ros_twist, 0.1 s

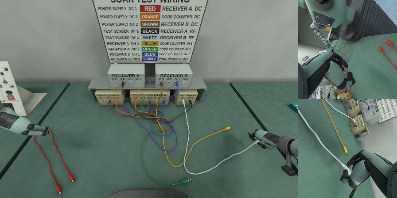R 359 -479 48, 15 -30 -94, 89 45 0, 1, tips 14 28 90, 16 47 92, 5 37 54. L 333 352 201, 32 -12 -94, 34 94 0, 8, tips 15 -25 90, 14 -55 92, 5 -36 62. Base. Head 0 39. Camera 150 0 553, 68 0 -73, 0 -100 0

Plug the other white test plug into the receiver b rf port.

right_twist: {linear: {x: 0.088, y: 0.188, z: 0.087}, angular: {x: 0.05, y: 0.01, z: 0.57}}
right_gripper: {position: 0.000}
right_thumb: {thumb_x: 0.000, thumb_y: 0.000, thumb_z: 0.000}
right_index: {index_x: 0.000, index_y: 0.000, index_z: 0.000}
right_middle: {middle_x: 0.000, middle_y: 0.000, middle_z: 0.000}
left_twist: {linear: {x: 0.000, y: 0.000, z: 0.000}, angular: {x: 0.00, y: 0.00, z: 0.00}}
left_gripper: {position: 0.009}
left_thumb: {thumb_x: 0.000, thumb_y: 0.000, thumb_z: 0.000}
left_index: {index_x: 0.000, index_y: 0.000, index_z: 0.000}
left_middle: {middle_x: 0.000, middle_y: 0.000, middle_z: 0.000}
cmd_vel: {linear: {x: 0.000, y: 0.000}, angular: {z: 0.00}}
head: {pan: 0.00, tilt: 0.00}
